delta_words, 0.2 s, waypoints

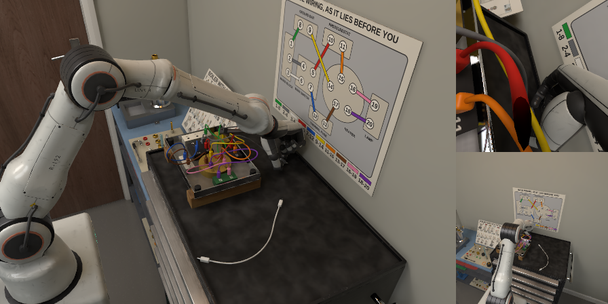R 183 736 917, 32 94 -11, 39 -3 92, 7, tips 25 46 154, 25 86 157, 9 62 105, -14 57 94, -30 56 85. Base. Camera 740, 0 60 80, 100 0 0

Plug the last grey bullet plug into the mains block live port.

R right 1 down 4 ccw 1 close 3t500501499i500498499m500500501r500500499l500499499 B500500500
